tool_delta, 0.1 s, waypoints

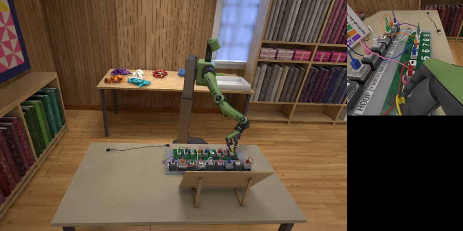R 472 899 1204, 9 83 -55, -99 13 2, 3, tips 14 33 124, 17 56 125, 7 45 63, -10 43 56. Base. Camera 1801, 3 47 88, 100 -6 0

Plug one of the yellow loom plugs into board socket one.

R495499504500501500498t502518494i502482493m500500500r500500500 B499500501
